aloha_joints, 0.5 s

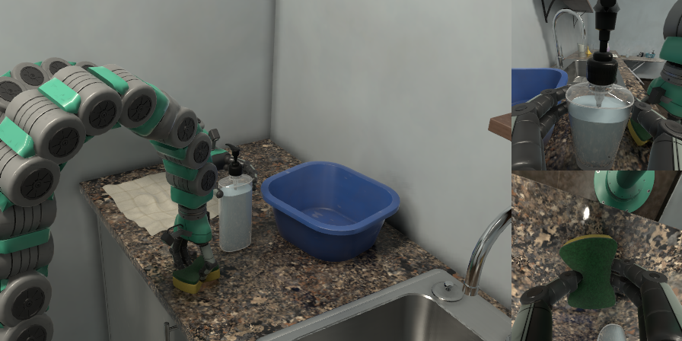R joints -12 3 5 30 -13 17 -85, 465 -147 934, 0 -1 -100, -24 97 -1, 25, tips 0 -24 145, 12 19 146, -12 19 146. L joints -30 11 33 19 28 24 -25, 618 -86 1070, -3 -98 -18, -100 3 -1, 74, tips 0 49 146, 12 -42 146, -12 -42 146. Camera -149 -1174 1817, 53 71 -47, 81 -59 3
[-0.520, 0.185, 0.572, 0.340, 0.489, 0.416, -0.433, 0.58, 0.000, 0.049, 0.146, 0.012, -0.042, 0.146, -0.012, -0.042, 0.146, -0.214, 0.060, 0.086, 0.520, -0.231, 0.300, -1.489, 0.20, 0.000, -0.024, 0.145, 0.012, 0.019, 0.146, -0.012, 0.019, 0.146]

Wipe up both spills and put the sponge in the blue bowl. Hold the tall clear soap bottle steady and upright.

[-0.519, 0.185, 0.572, 0.340, 0.489, 0.416, -0.433, 0.47, 0.000, 0.036, 0.145, 0.012, -0.030, 0.146, -0.012, -0.030, 0.146, -0.148, 0.066, 0.108, 0.512, -0.277, 0.305, -1.539, 0.08, 0.000, -0.012, 0.141, 0.012, 0.011, 0.143, -0.012, 0.011, 0.143]
